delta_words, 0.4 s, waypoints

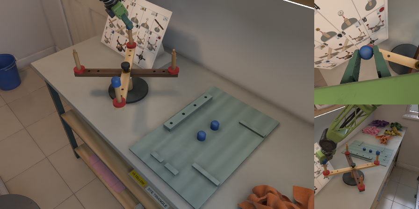R -135 560 1109, 41 88 22, 46 0 -89, 31. Base. Camera 773, -1 69 72, 100 2 0

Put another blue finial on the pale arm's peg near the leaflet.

R down 4 close 6 B500500500
